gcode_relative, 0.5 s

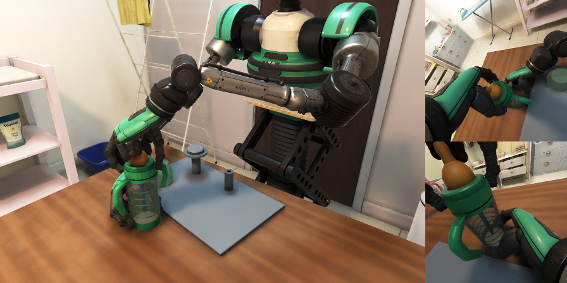R 658 65 23, 0 79 -62, 100 0 1, 59, tips 15 9 124, 25 83 125, 6 83 125, -10 43 56, -22 42 51. L 655 70 153, -1 -1 -100, -74 67 0, 61, tips 15 -8 124, 24 -84 125, 6 -84 125, -10 -41 57, -21 -41 52. Base. Camera 920 578 461, -62 -66 -42, -73 69 -1

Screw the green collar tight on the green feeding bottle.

T1 G91 G1 X0.0 Y0.0 Z0.0 A0.0 B0.0 C0.0 S44.0
T2 G91 G1 X-0.3 Y-0.2 Z-0.1 A0.0 B0.4 C11.6 S68.8
T2 M100 (thumb) -0.1 18.8 1.0
T2 M100 (index) 0.7 -13.0 0.5
T2 M100 (middle) 0.0 -12.6 1.3
T2 M100 (ring) 0.2 0.7 1.1
T2 M100 (little) -0.2 0.9 1.5
